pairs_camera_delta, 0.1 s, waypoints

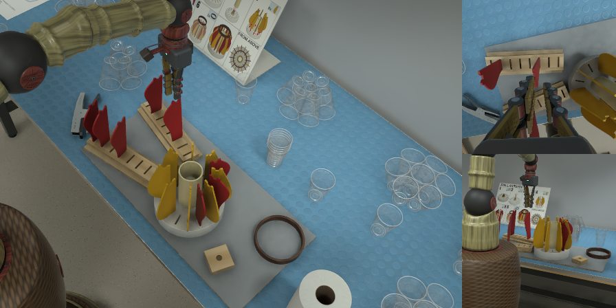R -158 -179 1346, -9 59 80, 57 69 -44, 14. Base. Camera 2096, 9 -58 -81

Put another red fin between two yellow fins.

position x=-7 y=+0 z=+14 rotation rx=+0.5 ry=-0.9 rz=-0.3 | base forward=+0 left=+0 turn_left=+0.0
